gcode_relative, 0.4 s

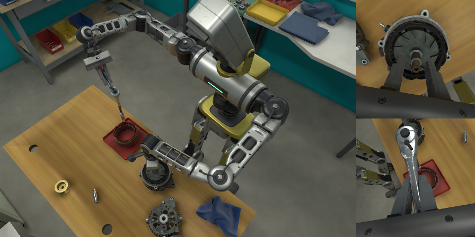R 367 -387 378, 11 64 -76, 99 -17 -1, 13. L 416 -35 140, 0 0 -100, -65 -76 0, 32. Base. Camera 656 381 1176, -39 -43 -82, -74 68 0

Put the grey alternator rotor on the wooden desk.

T1 G91 G1 X0.0 Y0.0 Z0.0 A0.0 B0.0 C0.0 S0.0
T2 G91 G1 X-0.5 Y0.5 Z-0.5 A0.0 B0.0 C0.0 S0.3
